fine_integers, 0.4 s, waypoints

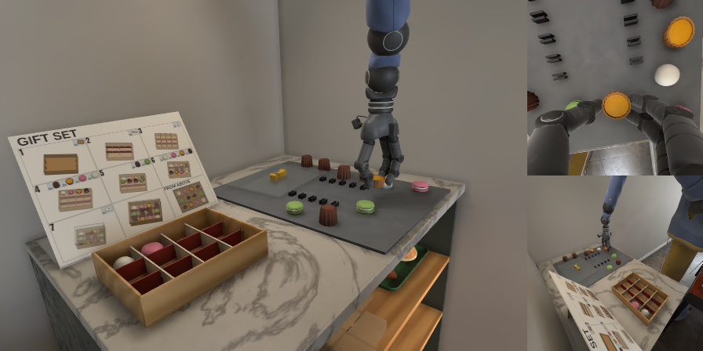R -148 -863 930, 0 0 -100, -94 -33 0, 38, tips 0 -30 176, 15 31 178, -15 28 178. Base. Camera 308 -107 1225, -18 -94 -30, -98 21 -6
-14801,-86284,93007,25644,-18134,46,3750,0,-3041,17637,1517,3083,17799,-1517,2836,17754,0,0,0

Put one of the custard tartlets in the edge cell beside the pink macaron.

-14642,-86284,93344,25658,-18143,37,2274,0,-2756,17545,1517,2680,17766,-1517,2880,17809,-3,0,3
